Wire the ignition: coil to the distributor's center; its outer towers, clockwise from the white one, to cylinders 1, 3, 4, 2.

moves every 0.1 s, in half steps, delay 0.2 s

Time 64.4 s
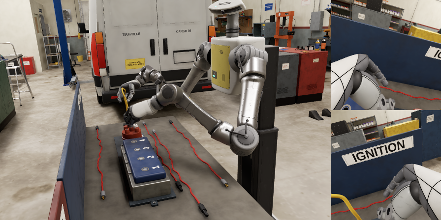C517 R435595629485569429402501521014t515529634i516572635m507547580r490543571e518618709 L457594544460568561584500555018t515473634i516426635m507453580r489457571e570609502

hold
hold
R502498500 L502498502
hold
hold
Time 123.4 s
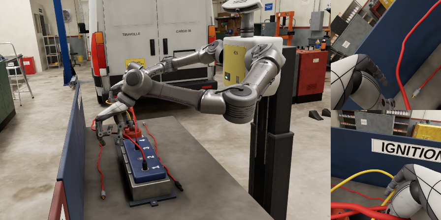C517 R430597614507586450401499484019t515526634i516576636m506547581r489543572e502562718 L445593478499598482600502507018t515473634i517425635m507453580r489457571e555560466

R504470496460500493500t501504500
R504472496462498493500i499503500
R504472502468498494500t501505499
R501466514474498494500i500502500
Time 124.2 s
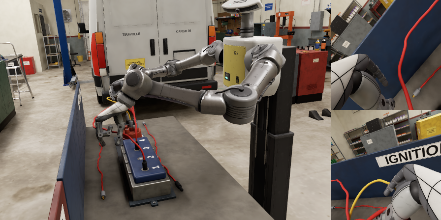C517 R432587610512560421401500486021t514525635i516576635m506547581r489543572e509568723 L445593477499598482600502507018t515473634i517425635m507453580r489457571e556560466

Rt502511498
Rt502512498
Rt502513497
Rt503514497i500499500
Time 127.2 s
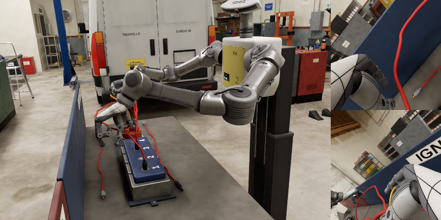C517 R441573596540514409409498459031t513518635i516583636m507547581r490543571e508577717 L445593477500598482600502508018t515473634i517425635m507453580r489457571e556560466

R496466522
Rt500501499
hold
Rt500502499
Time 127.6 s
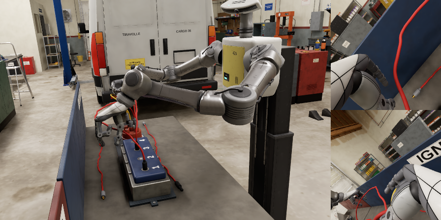C517 R441573597539514409408496460032t513517634i516583636m507547581r489543571e508577717 L445593477500598482600502507018t515473634i517425635m507453580r489457571e556559466

R496468522499494488500t500503499
R500468522499496488500
R512472521501504488500t500503500e491458515
R523478520503512490500t500504500e495434534
R523480520505514490500e496430532
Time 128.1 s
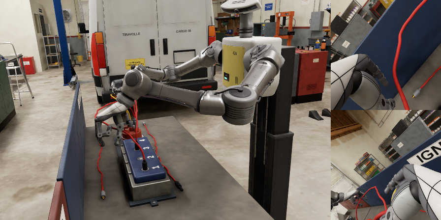C517 R441573597539514409408496460031t513518634i516583636m507547581r489543572e509577717 L445593477500598482600502507018t515473634i517425635m507453580r489457571e556559466

R523480516503510490500t500502499e499462516
R525480508501508490500e510514503
R534480501499508492500e521560492
R542480499498508496500
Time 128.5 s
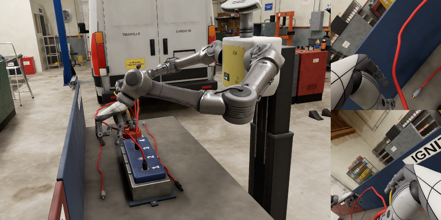C517 R445573599529517406405498470027t514521634i516583636m507547581r489543572e510564725 L445593478499598482600502507018t515473634i517425635m507453580r489457571e556559466

R553486494502510494500t500499500
R563492493506520494500
R567496491514526495500t499497500
R559498488520526496500t499495500
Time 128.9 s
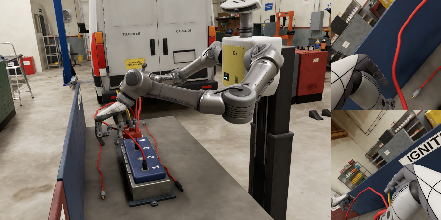C517 R449574599521518404402499479026t514523633i516583636m507547581r489543572e519586721 L445593478499598482600502507018t515473634i517425635m507453580r489457571e556559466

R550500482524524496500
R546502477527524494500t499493501
R544504477529524494500t499494501
R544504475530522496500
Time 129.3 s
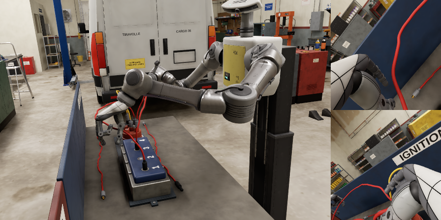C517 R461575596500533406400502501026t514523633i516583636m507547581r489543572e525602711 L445593478499598482600502507018t515473634i517425635m507453580r489457571e556560466

R544506475530520496500t499495501
R542508473533520494500
R530510472535518493500t500500501e430474418
R520512469537512489500t500502500e428464418
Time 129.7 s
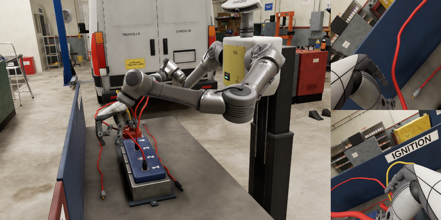C517 R469577591485552416402503519031t513518634i516583636m507547581r489543572e517604698 L445593478499598482600502507018t515473634i517425635m507453580r489457571e555560466

R512514469537510487500e434462417
R508514469537508487500t500502500
R509514467537506487500t500501500e437440431
R511514467537506487500e406366467
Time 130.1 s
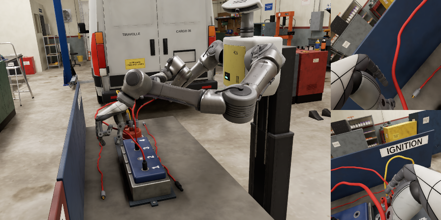C517 R474581586481572433405503530031t513518634i516583636m507547581r489543572e504598681 L445593478499598482600502507018t515473634i517425635m507453580r489457571e555560466

R506514472535506489500e401326484
R501512482531508488500e426340476
R503510484525506488500e456388467
R505506488519504491500e474420470
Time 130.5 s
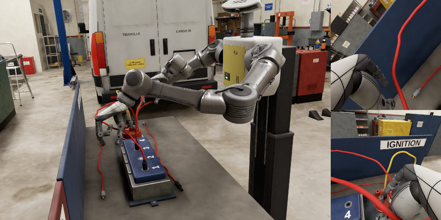C517 R475586579485588455407502536030t513519634i516583636m507547581r489543572e487575671 L445593478499598482600502507018t515473634i517425635m507453580r489457571e556560466

R504502494512502495500e485452481
R502498500
hold
hold
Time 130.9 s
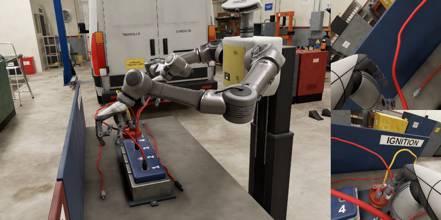C517 R476588577488594469408501539030t513519634i516583636m507547581r489543572e480557665 L445593478499598482600502507018t515473634i517425635m507453580r489457571e556560466

hold
hold
hold
R504500500
hold
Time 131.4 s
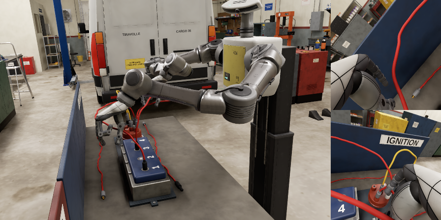C517 R476588577489595470408502539030t513519634i516583636m507547581r489543572e480556665 L445593478499598482600502507018t515473634i517425635m507453580r489457571e556560466

hold
R502494502
R502478504498498500500e493466510
R502460506e489438513
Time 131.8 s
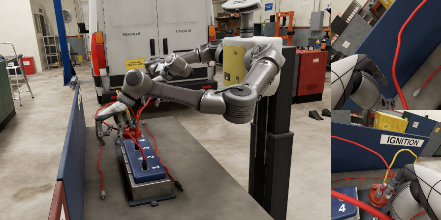C517 R476588576489595470408502539030t513519634i516583636m507547581r489543572e480557664 L445593478499598482600502507018t515473634i517425635m507453580r489457571e556560466

R502448506496498502500e491430511
R500444506496498504500e493426514
R500446506496496502500e495420514
R500444506496496502500e499422518 Le496504504
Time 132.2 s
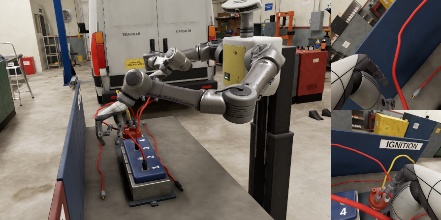C517 R476580577488594467408502538030t513519634i516583636m507547581r489543572e479547666 L445593478499598482600502507018t515473634i517425635m507453580r489457571e556559466

R500444506e501426518
R500444506496498502500e505428518
R500444506496498502500e507440517
R499446508496498502500
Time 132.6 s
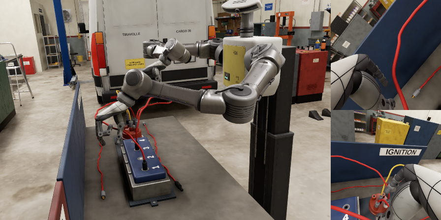C517 R475570577488593465407501536030t513519634i516583636m507547581r489543572e478530669 L445593478499598482600502507018t515473634i517425635m507453580r489457571e556560466

R500450506498496502500
R500458506498498502500
R502474504
hold
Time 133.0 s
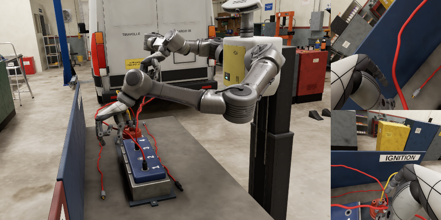C517 R475559578487592463406501534030t513519634i516583636m507547581r489543572e480520672 L445593478499598482600502507018t515473634i517425635m507453580r489457571e556560466

R502498502
hold
hold
hold
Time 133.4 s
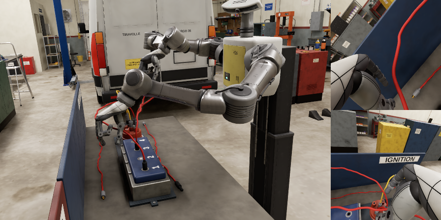C517 R475556578487592462406501534030t513519634i516583636m507547581r489543572e480519673 L445593478499598482600502507018t515473634i517425635m507453580r489457571e556560466

hold
hold
hold
hold
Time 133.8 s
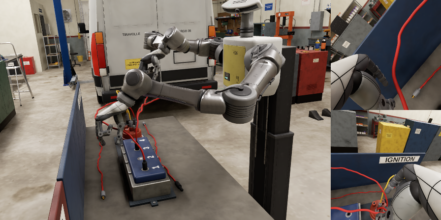C517 R474556578487592462406501534030t513519634i516583636m507547581r489543572e480519673 L445593478499598482600502507018t515473634i517425635m507453580r489457571e556560466

hold
hold
hold
hold
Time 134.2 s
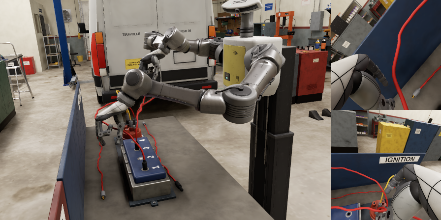C517 R474556578487592462406501534030t513519634i516583636m507547581r489543572e480519673 L445593478499598482600502507018t515473634i517425635m507453580r489457571e556560466

hold
hold
hold
R489496519504496500500 L510476495502498500500
R471492540508494501500 L519452487504498502500
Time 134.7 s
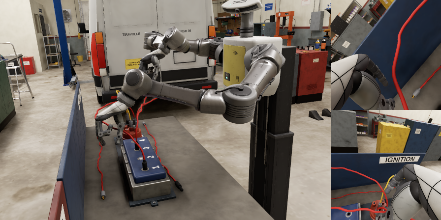C517 R474556578487592462406501534030t513519634i516583636m507547581r489543572e480519673 L445593478499598482600502507018t515473634i517425635m507453580r489457571e556560466

R455488561514492499500 L530426480508496503500
R446486574518490499500t500501500i500497500 L540414481512496503500
R438486580520490500500t501505500i500494500e524484574 L555418490519492508500
R434488581520490500500i500494500e527486568 L572434507527488510500
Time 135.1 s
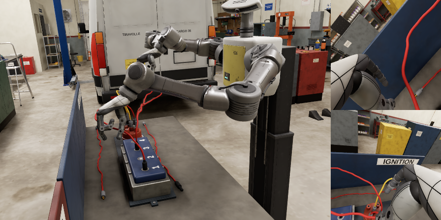C517 R469555585488594467405499531030t513519634i516583636m507547581r489543572e482518681 L448584475499599485600503509018t515473634i517425635m507453580r489457571e559556464

R434492581520488500500t501505500i500494500e527492562 L582464526531486508500
R434496579522488500500t501504500e524498554 L583488540533486509500
R428502577520490502500t500504499i500493499m500500499r500500499e521500542 L579504548535486511500
R426510575520490502500t501514497i502485496m500500497r500500497e517504535 L574512554535486511500e578520482
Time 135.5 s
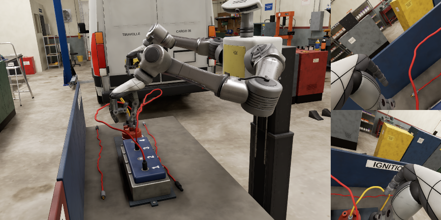C517 R455553602491598481403496522022t514524634i516577636m507547581r489543572e487515696 L462571477492600502598507517018t515473634i517425635m507453580r489457571e572552457

R424518572520490502500t500501500i500501500m499500500r501500500e514508529 L568522561535486509500e571530489
R425522568518490499500r500500501 L559528567535486509500
R423528564518490499500 L547538574535486511500
R421532562518490501500 L536546579535486511500
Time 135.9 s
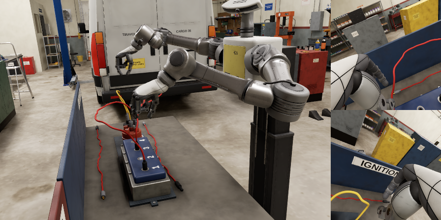C517 R439555618493600495401493513007t516533633i517566634m507547579r489543570e492515705 L477573488483595524595510530018t515473634i517425635m507453580r489457571e589556453

R421536560518492501500 L524556584535488511500
R423538558518492501500 L515560589533488511500
R425542556518490501500 L509564591531488508500
R426548555518490501500e491520489 L507564591531488510500
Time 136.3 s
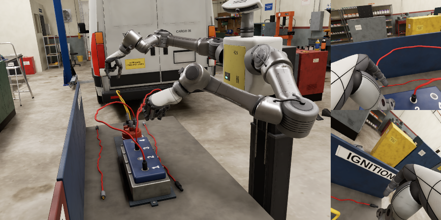C517 R422562632494600508400493506017t515527634i517574636m506547580r489543571e492518707 L484582505472585545591508542018t515473634i517425635m507453580r489457571e597572456

R430560551520488502500 L505564593531486510500
R437566543520488502500 L505560593529486510500
R445578536520488502500 L501550592525482510500
R452586528522488502500 L497538594519480508500
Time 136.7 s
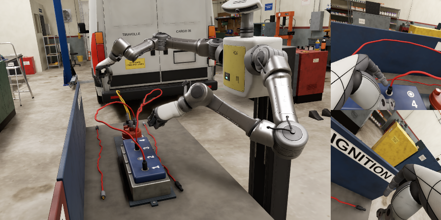C517 R406572644493598521400494497018t515527634i517574636m506547580r489543571e491522706 L484595524461571559586504551018t515473634i517425635m507453580r489457571e599598471

R460596521522488502500e479548464 L489524597514476505500
R467600514520488502500e479550464 L485510595508472505500
R473604508520488502500e481558460 L483498593504470504500
R477604506520488502500e481560456 L481494591502470502500
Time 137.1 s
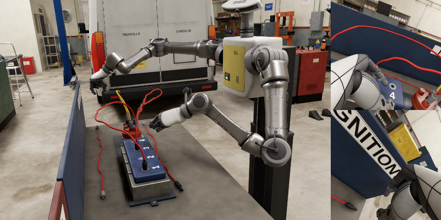C517 R395590652492593535401496488018t515527634i516574636m506547580r489543571e487531701 L483603544448559562577500564018t515473634i517425635m507453580r489457571e597620496

R478604504520488502500 L477494587502468502500e439520616
R480602502520490502500 L474498580500470502500e434502579
R484596501516490501500 L467508564500474502500e429488537
R488582497512492501500 L460516545502478502500e431478511
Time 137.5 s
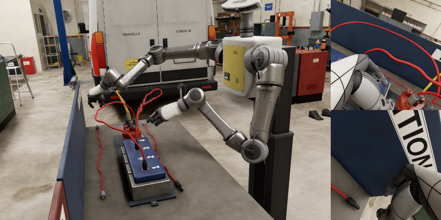C517 R389611655489587548402499479018t515527634i516574636m506547580r489543571e484542693 L478602563434556550561500579018t515473634i517425635m507453580r489457571e586629523

R494564496508496503500 L462520527502480502500e440478499
R502548494 L469518518502486502500e450478496
R504526494 L481510509500492500500e468486496
hold
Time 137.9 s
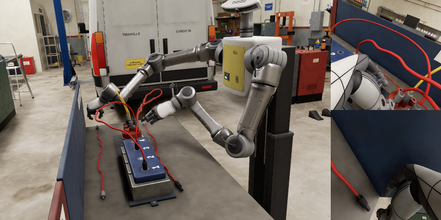C517 R385629656486582555403501474018t515527634i517574636m506547580r489543571e483553685 L469605573426555538545500589018t515473634i517425635m507453580r489457571e573626528

hold
hold
R504496498
hold
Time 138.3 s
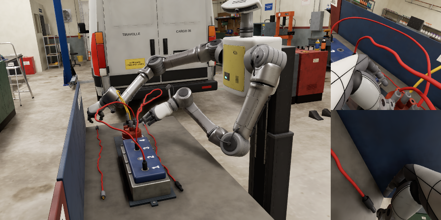C517 R385633656485582555403500474018t515527634i516574636m506547580r489543571e483556684 L466607575424555535542500591018t515473634i517425635m507453580r489457571e569624528

hold
L502498494
hold
hold
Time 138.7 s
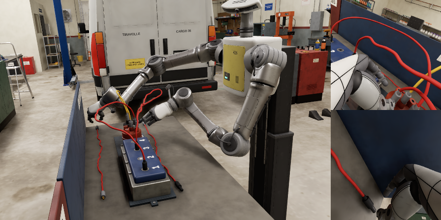C517 R385633656485582555403500474018t515527634i517574636m506547580r489543571e483556684 L466607574424555535542500591018t515473634i517425635m507453580r489457571e569624528

hold
L496504504500500502500e490494493
L489508507500500504500e483490487
L485510509e479488484
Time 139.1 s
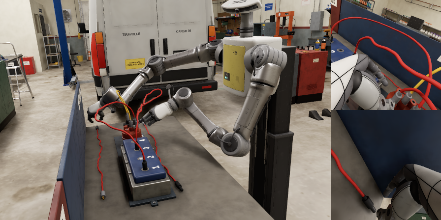C517 R385633656485582555403500474018t515527634i516574636m506547580r489543571e483556684 L466607574424555535542500591018t515473634i517425635m507453580r489457571e569624527

L483508509498500504500e479486488
L485508509498500504500e484490495
L485508509500500504500
L485508509500500504500
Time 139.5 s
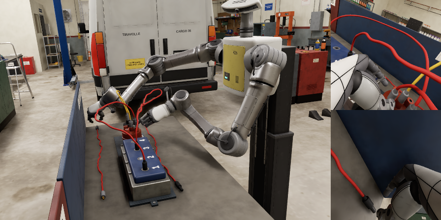C517 R385633656485582555403500474018t515527634i516574636m506547580r489543571e483556684 L462609576423554534542503591018t515473634i517425635m507453580r489457571e565622525

L487506509
L494504504
L500500500500500502500
hold
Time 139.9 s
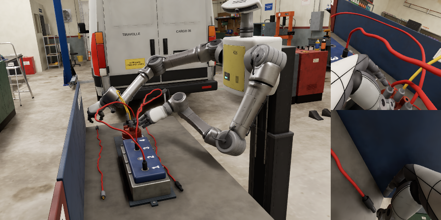C517 R385633656485582555403500474018t515527634i516574636m506547580r489543571e483556684 L459611578422552534542504591018t515473634i517425635m507453580r489457571e564622526

Lt500499500i500501500
Lt501496500i500504500
hold
Lt501496500i500504500
Lt501497500i500504500
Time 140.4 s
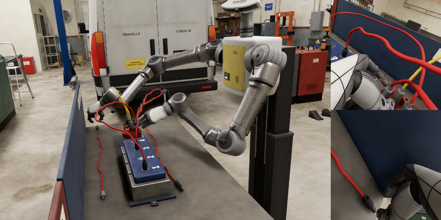C517 R385633656485582555403500474018t515527634i517574636m506547580r489543571e483556684 L459611578421551534542504591016t515472634i517426635m507453580r489457571e564622526

Li500504500
Lt500497500i500505500
Li500505500
Lt500497500i500505500
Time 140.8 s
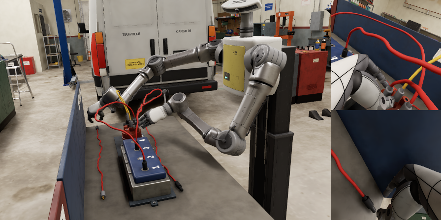C517 R385633656485582555403500474018t515527634i517574636m506547580r489543571e483556684 L459611578421551534542504591010t516468634i517431635m507453580r489457571e564622526

Lt501497501i500501500
Lt500494498i501508497
Lt502478492i504523490m500500497r500500498
Lt504465483i507536481r500500497
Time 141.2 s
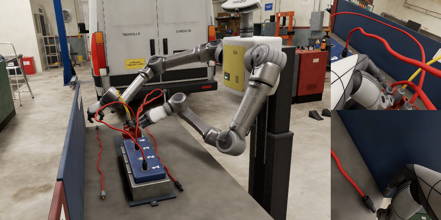C517 R385633656485582555403500474018t515527634i516574636m506547580r489543571e483556684 L459611578421551534542504591006t516466634i517434636m507453580r489457571e564622526

L502498498t505462481i508538479m500500497r500500497
Lt505462481m500500497r500500497
L502498498502500496500t505463481m500500497r500500497
L500496498502500494500t504463482i508538479m500500497r500500497
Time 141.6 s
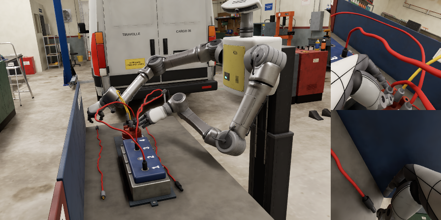C517 R385633656485582555403500474018t515527634i517574636m506547580r489543571e483556684 L458611578421552534542504591003t516463634i517437635m507452577r489457568e564622526

L498496496502500494500t504463482m500500497r500500497
L498498496502500494500t504463481m500500497r500499497
L500506496t504463481m500500497r500499497
L500512498t504463481m500500497
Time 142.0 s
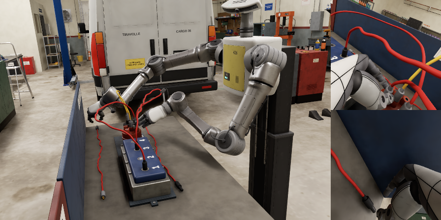C517 R385633656485582555403500474018t515527634i517574636m506547580r489543571e483556684 L458611578423554535542501591003t516463633i517436635m507452574r489457565e563621527

L500518496t504463482m500500497r500499498
L500522496t504464482m500500497e501500492
L498522496500500498500t504464482m500499498r500498499
Lt505463481
